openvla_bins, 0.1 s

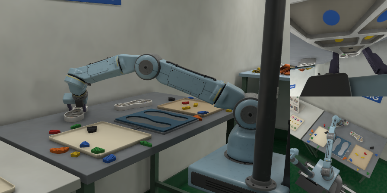R -287 59 1468, 1 69 72, -100 -1 3, 54. Base. Camera 382, 0 -98 -20

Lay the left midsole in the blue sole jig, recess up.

132 123 126 126 133 129 159 128 128 128
